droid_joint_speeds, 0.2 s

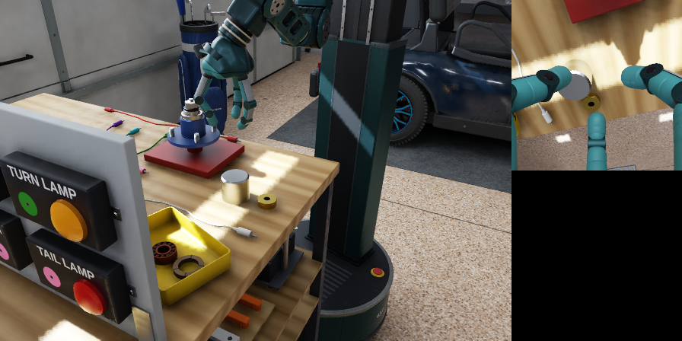R joints -17 18 101 -29 -90 -139, 509 77 992, 0 -1 -100, -85 53 0, 51, tips 0 -34 152, 29 17 153, -29 17 152. Torso joints 805. Base. Camera 1040 665 1308, -63 -61 -49, -70 72 0

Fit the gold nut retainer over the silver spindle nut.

[-0.40, 0.13, -0.57, -0.03, 0.34, 0.23, 0.66, 0.000, 0.000, 0.000, 0.000, 0.000, 0.000, 0.000, 0.000, 0.000, 0.000, 0.000, 0.000, 0.00]
